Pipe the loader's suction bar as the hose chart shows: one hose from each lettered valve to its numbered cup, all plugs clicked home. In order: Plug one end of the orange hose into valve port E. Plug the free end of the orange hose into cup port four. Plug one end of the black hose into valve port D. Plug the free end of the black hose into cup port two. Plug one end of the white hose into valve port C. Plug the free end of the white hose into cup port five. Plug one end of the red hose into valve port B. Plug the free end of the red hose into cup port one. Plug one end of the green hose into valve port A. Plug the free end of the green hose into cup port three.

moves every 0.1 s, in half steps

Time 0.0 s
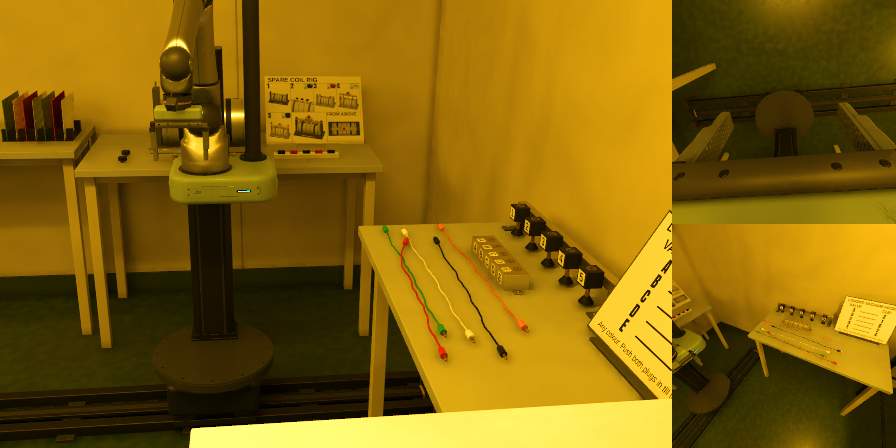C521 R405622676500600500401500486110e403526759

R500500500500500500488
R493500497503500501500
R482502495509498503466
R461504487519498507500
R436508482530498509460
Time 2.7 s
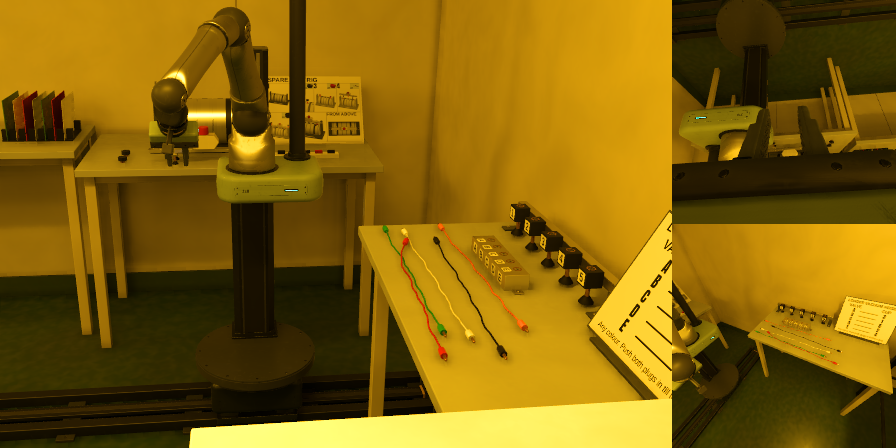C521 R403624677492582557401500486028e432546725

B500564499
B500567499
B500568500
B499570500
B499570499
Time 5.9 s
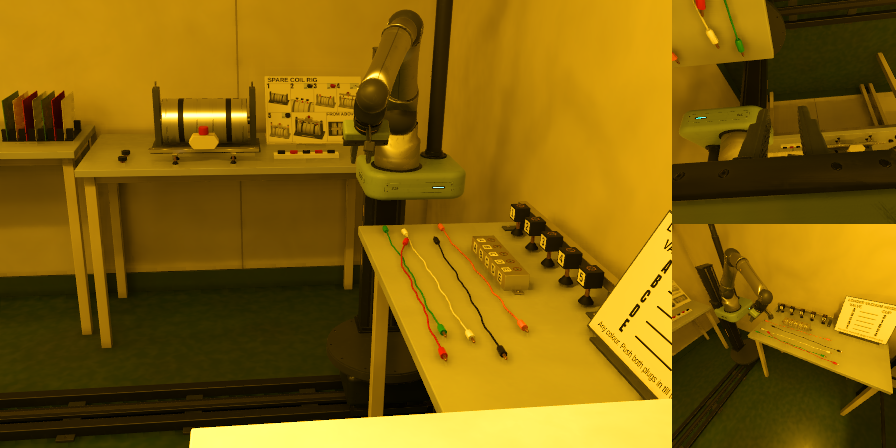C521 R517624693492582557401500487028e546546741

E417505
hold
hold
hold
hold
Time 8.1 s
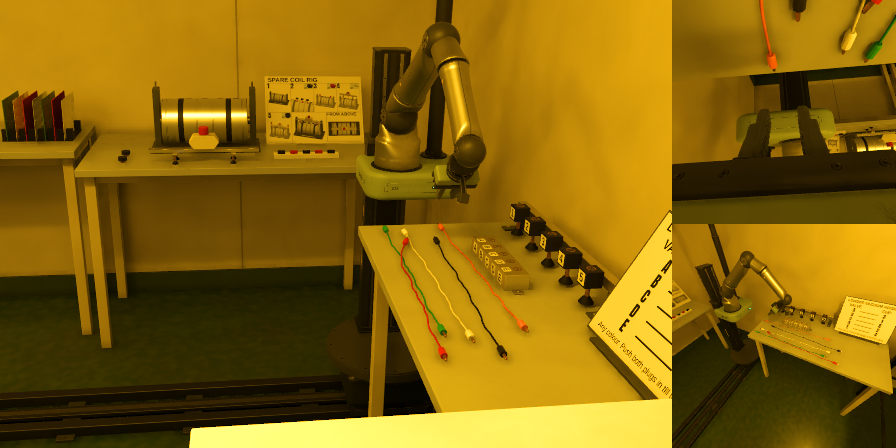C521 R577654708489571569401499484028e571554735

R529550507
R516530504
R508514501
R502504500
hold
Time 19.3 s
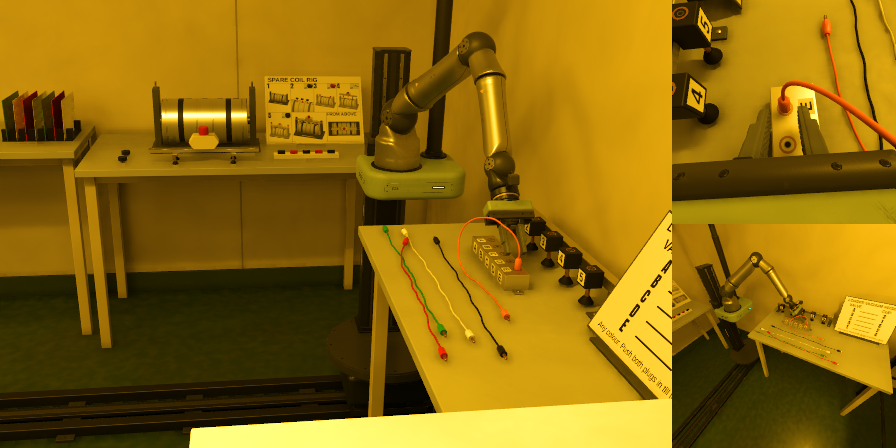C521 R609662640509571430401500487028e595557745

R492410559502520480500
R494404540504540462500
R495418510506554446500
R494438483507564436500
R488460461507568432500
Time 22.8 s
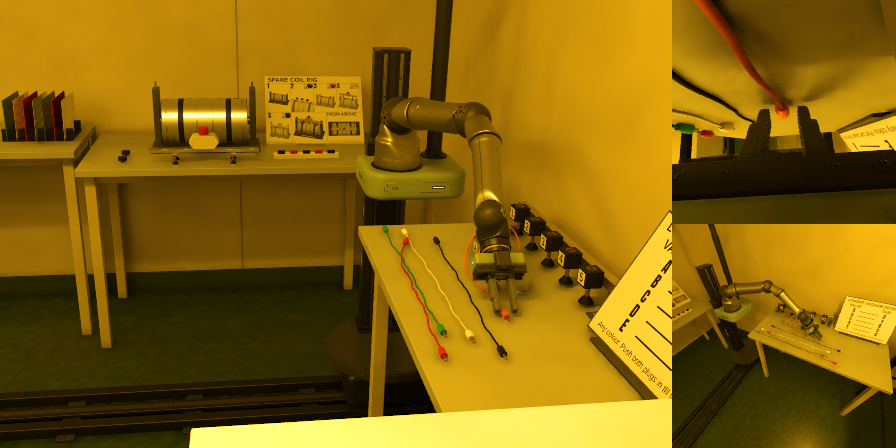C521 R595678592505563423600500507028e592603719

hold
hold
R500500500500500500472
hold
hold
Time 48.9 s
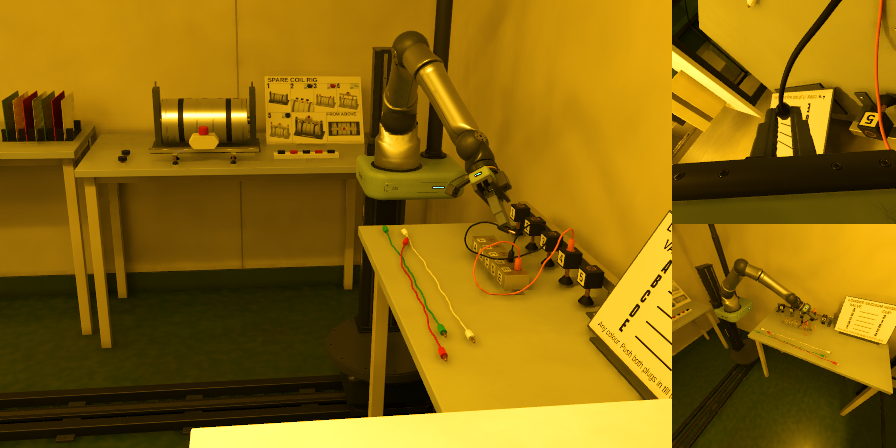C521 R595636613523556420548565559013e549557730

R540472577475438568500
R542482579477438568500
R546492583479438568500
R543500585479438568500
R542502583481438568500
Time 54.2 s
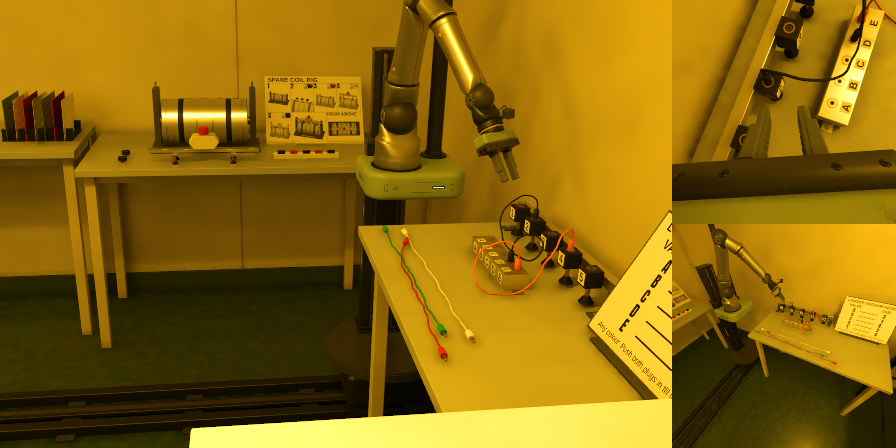C521 R613635697531584456413506451028e559526778

R399476501558548502500
R401492502564550501500
R397506501566544501500
R393516501568536499500
R395524503568522501500
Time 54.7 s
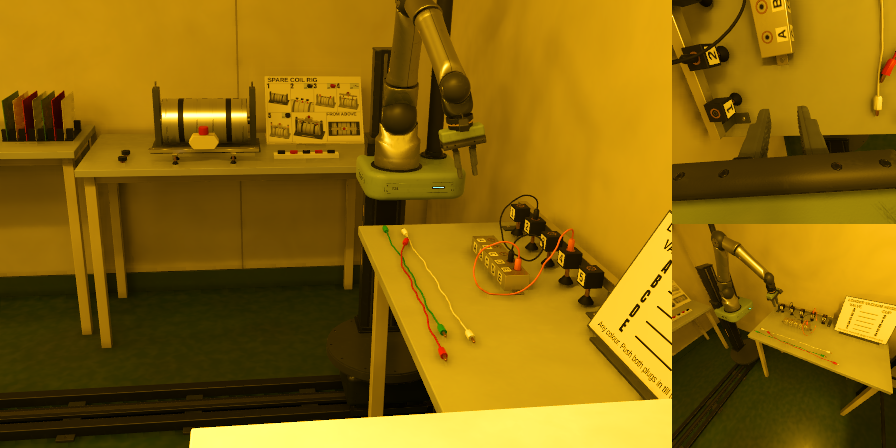C521 R585635698522598503402522498028e553528772

R397530503570508505500
R403540504567494511500
R409552504565484517500
R419562506558476522500
R427570504552470526500
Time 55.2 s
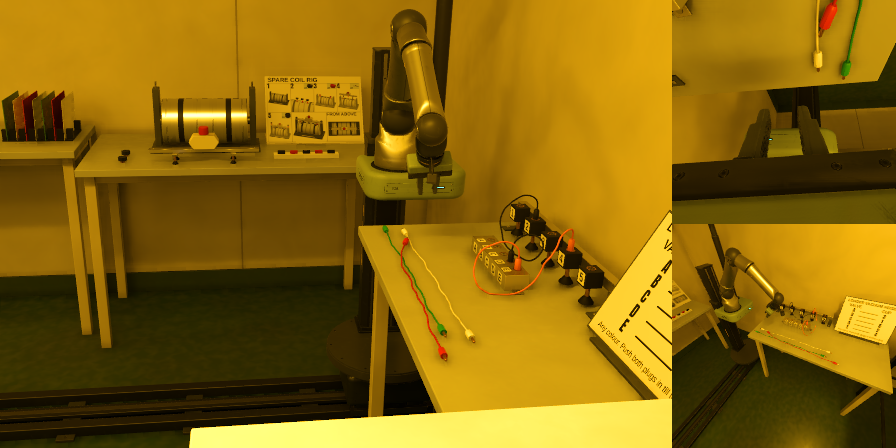C521 R560648700504581558400508495028e548546741

R441572502538474522500
R456570499522482516500
R472554501511490509500
R484536498
R492518497
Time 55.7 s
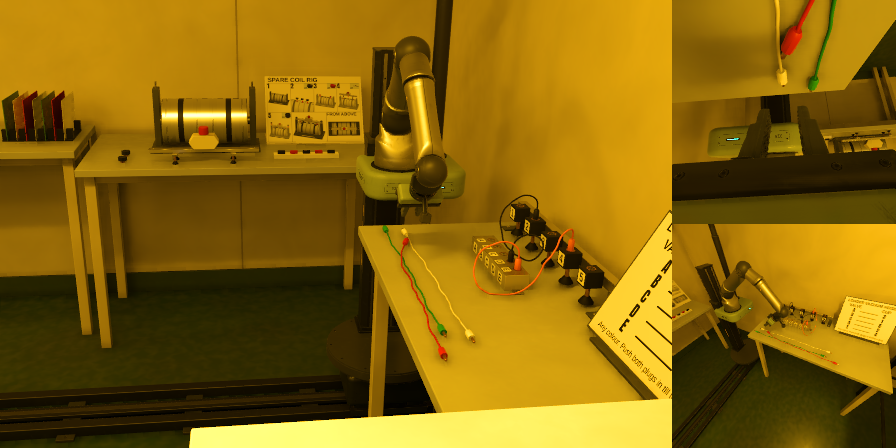C521 R551662700489571570401500484028e550561727

hold
hold
R499506506
R499514514
R497528524
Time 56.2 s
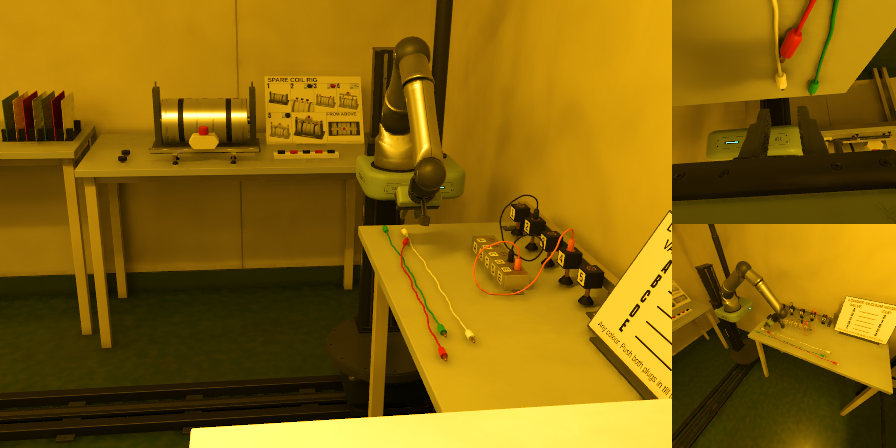C521 R551665702489571570401500484028e550562726

R496540534
R496548536500498500500
R497550532
R498542522
R499530512
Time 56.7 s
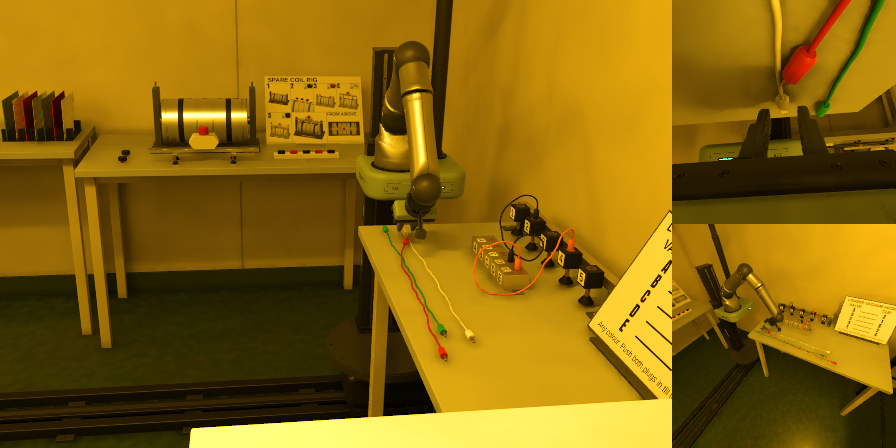C521 R550677710488571570401499484028e549564725

R499518506
R500510504
hold
hold
R500500498500500500472
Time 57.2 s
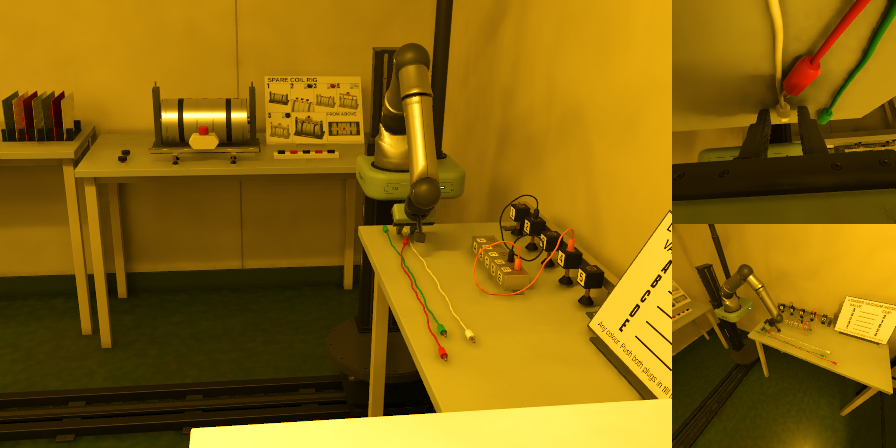C521 R550679710488571570401499484028e549566724

hold
hold
hold
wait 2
R502488502
R506474505
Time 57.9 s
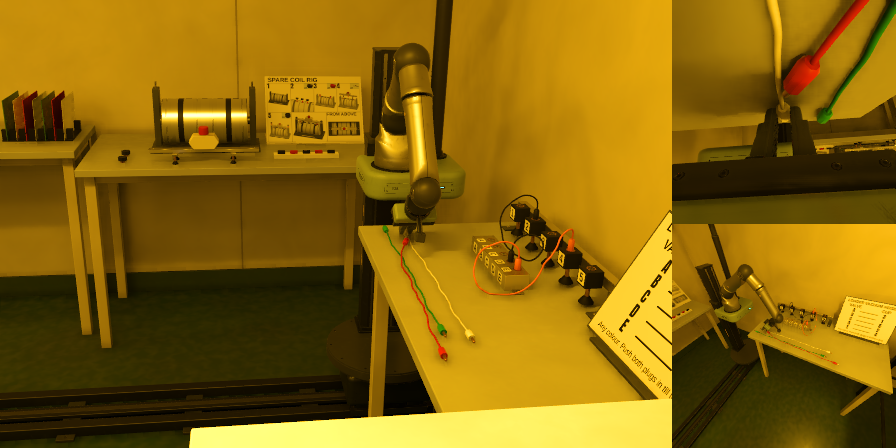C521 R550678710488571570401500484013e549565724

R513452509496500498500
R522436516490500495500
R538432524469500489500
R551436528450498483500
R559440532440496480500
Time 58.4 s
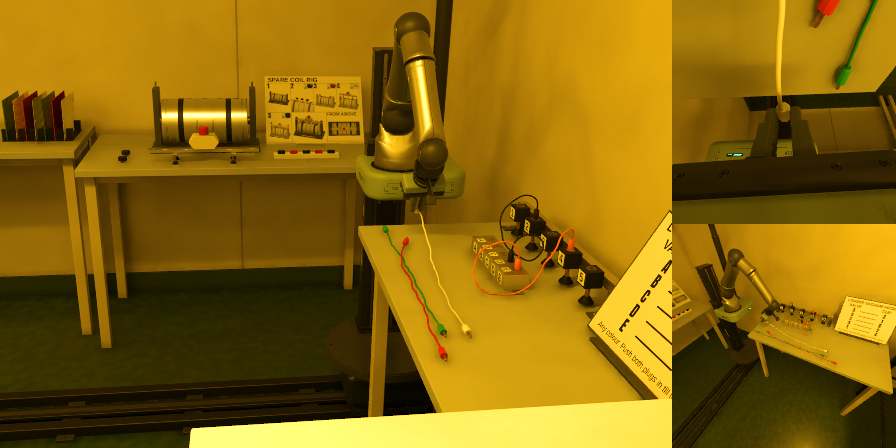C521 R559662715494586551402504482013e550544744

R561448531440496480500
R557458530448498482500
R549464527459498486500
R536474520477498492500
R523484514
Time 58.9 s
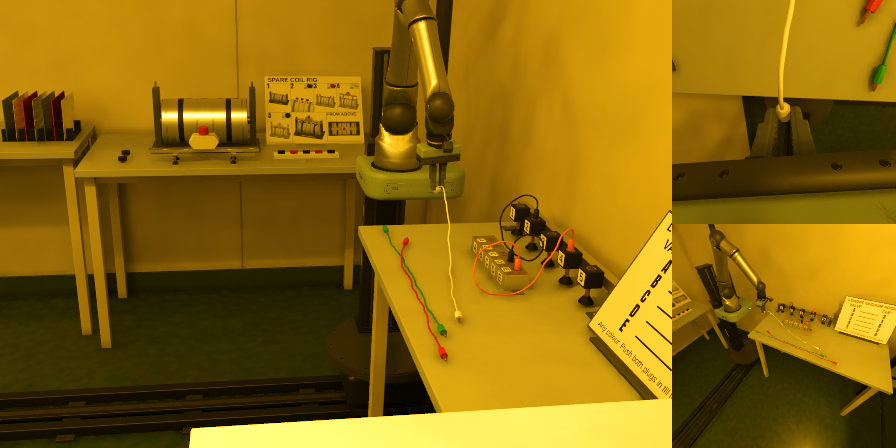C521 R573651723506599510403508477013e552527776

R511494507498500500500
hold
hold
hold
hold
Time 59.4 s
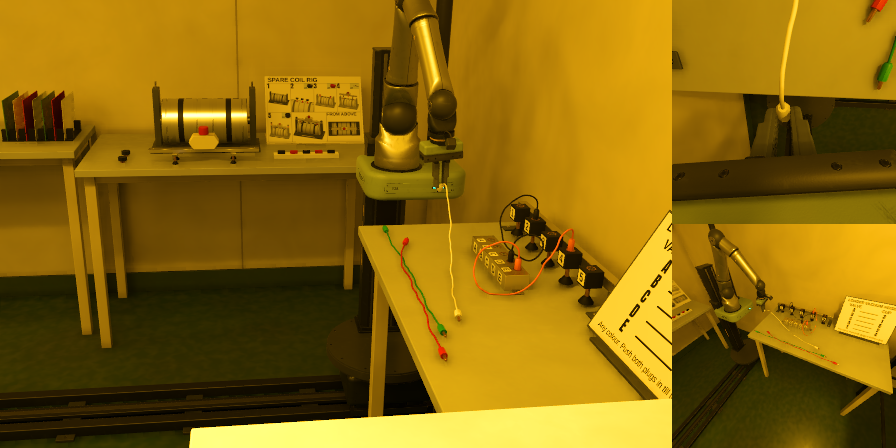C521 R574650724506599509403508477013e552526778

hold
hold
R509498489
R525498472496500498500
R546496445486498495500
R565494422473498493500
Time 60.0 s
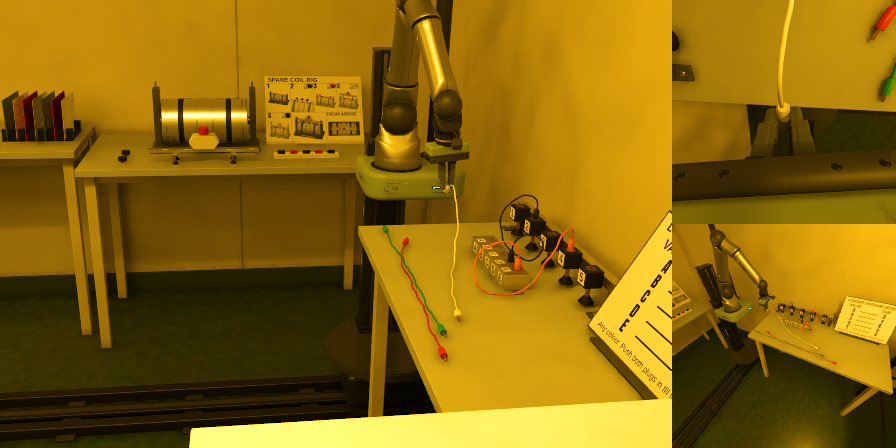C521 R580650717508600505403509476013e553527775

R576494405459496490500
R580494392449496487500
R573494383445496488500
R563494376445496488500
R552496371445496488500
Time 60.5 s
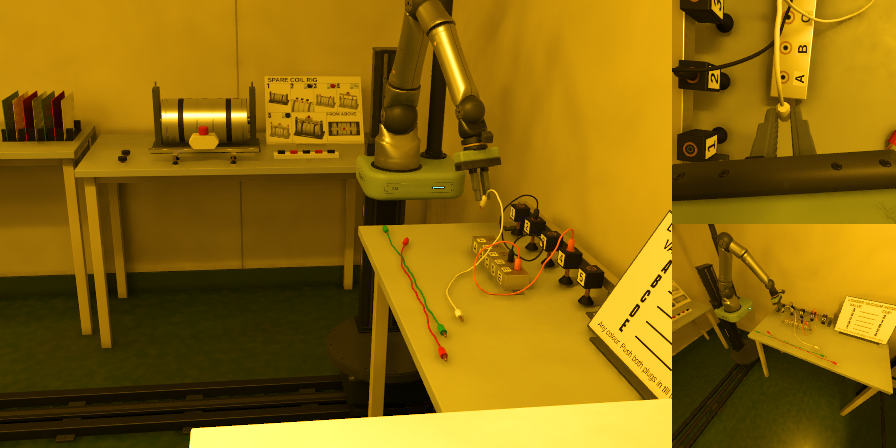C521 R599648687518591462405506469013e561531766

R538502369445496490500
R527518378455498491500
R517534395466500494500
R505548430482500498500
R503552470
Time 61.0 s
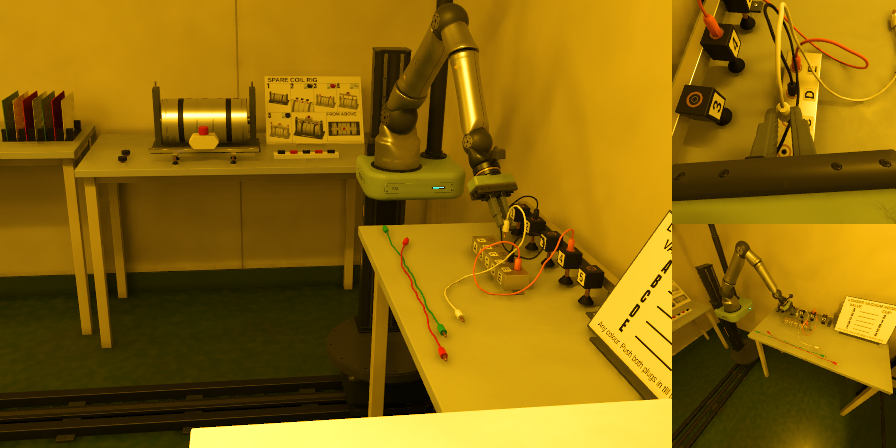C521 R606656658524571434406500466013e578543751

R499540490
R500524498498500500500
hold
R498502500
hold
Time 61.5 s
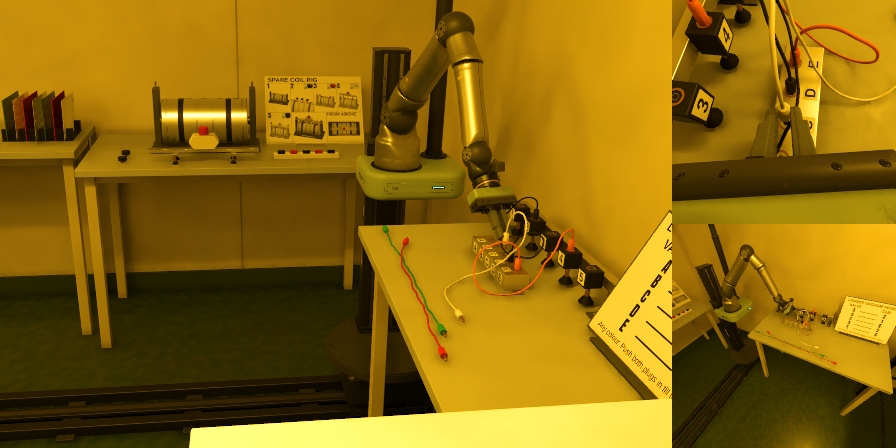C521 R606661657524571433406500466013e581547748

hold
R500502500
R500506500
R500514500
R500520500
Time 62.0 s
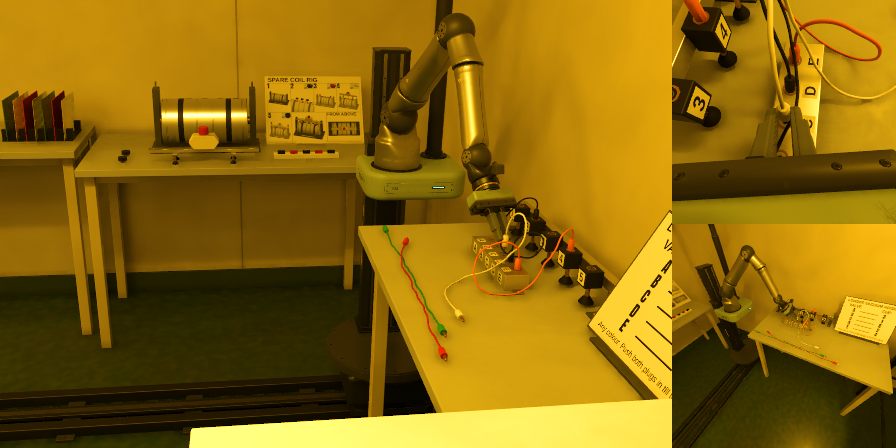C521 R606664657524571433406500466013e581548747

R500526500
R500528500
R500526500
R500526500
R500526500
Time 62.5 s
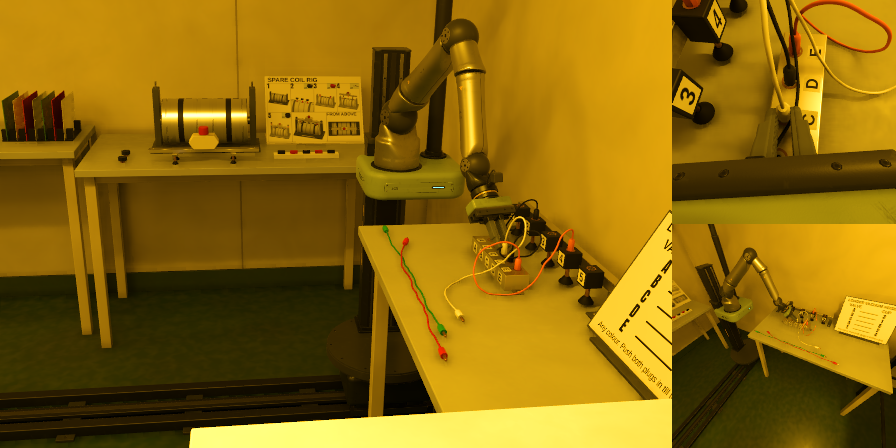C521 R606669657524569432406500466013e583551744

R500524500
Re509510493
hold
hold
hold
R500508500
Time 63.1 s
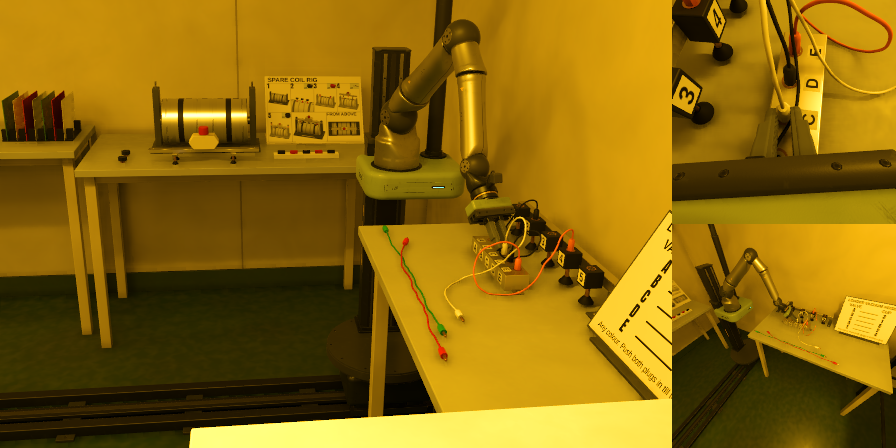C521 R606669657525569432406500466013e585552744

R500498500
R500496500
hold
hold
R500496500500500500515
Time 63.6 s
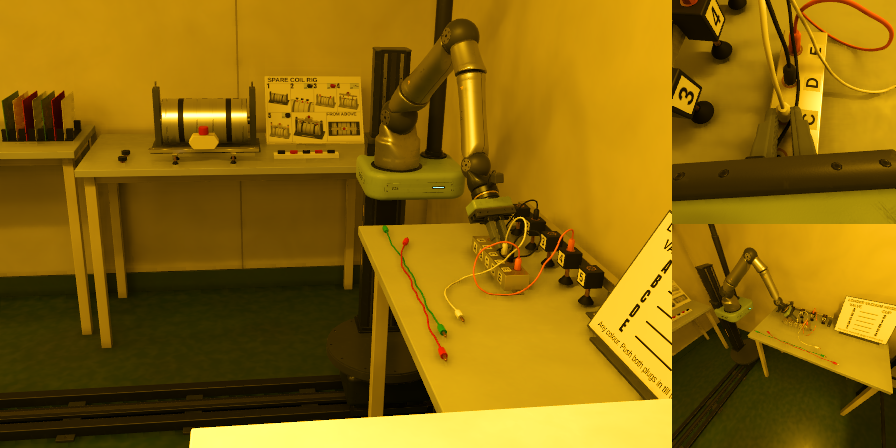C521 R606669657524571434406500466013e584551744

hold
hold
hold
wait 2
R495490512
R491474525
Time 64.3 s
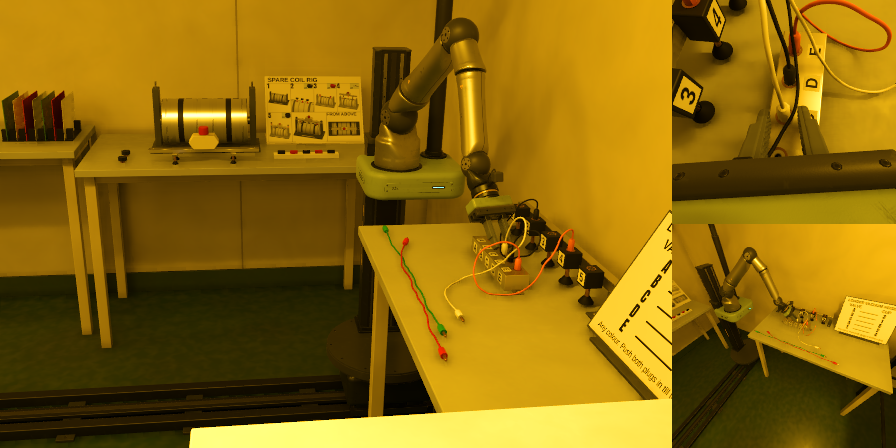C521 R606667657524571433406500466028e583550745

R483450546
R478430560502502498500
R475408550509516489500
R475400526520532478500
R473420489530550467500
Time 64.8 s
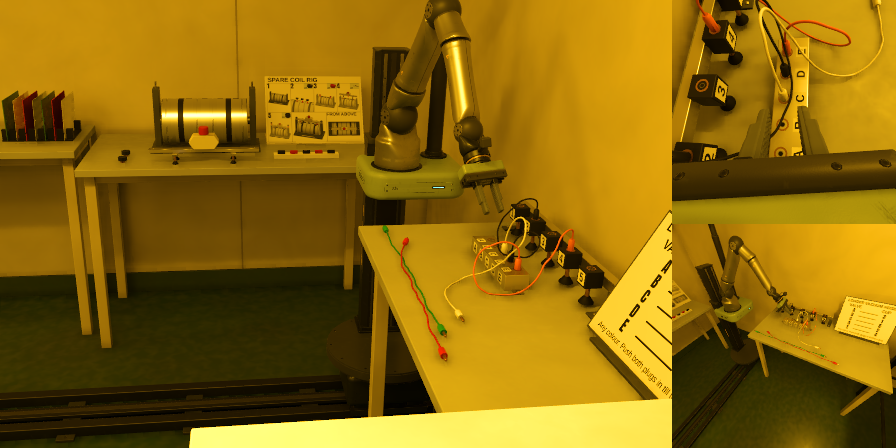C521 R600646669522573436403510478028e571534763

R470448457536564460500
R470474441539572456500
R466488438535576455500
R469496436530578459500
R469502434526580459500
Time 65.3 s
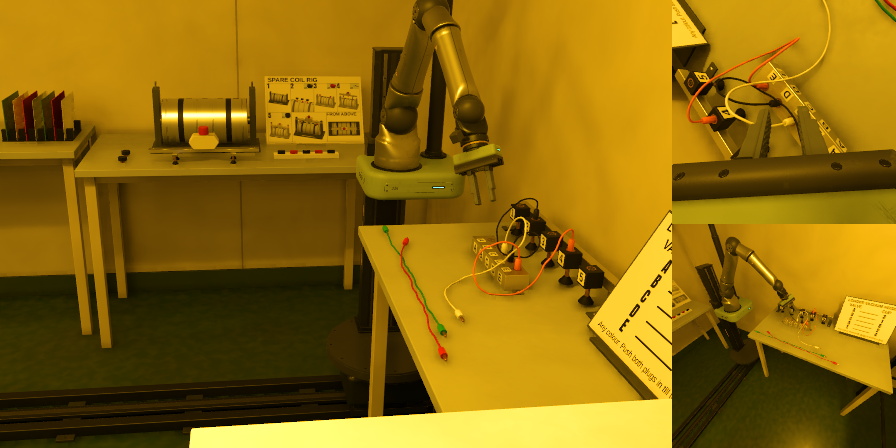C521 R591639654515585450425543551028e565537756

R467504432521582458500
R465504432516584459500
R467506432512584459500
R469506432509584457500
R467508430503584454500
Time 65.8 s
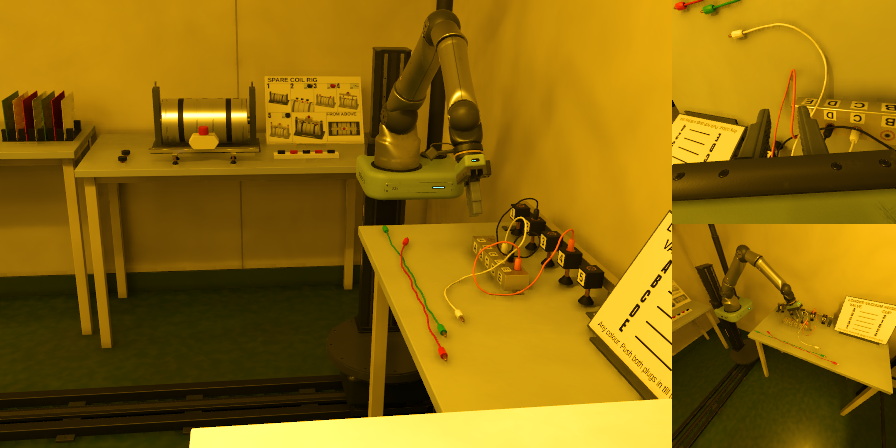C521 R582640636511587453506547588028e571547743

R469514430499582454500
R471520433495580451500
R471524435491578449500
R471530437490576445500
R472538437488572444500
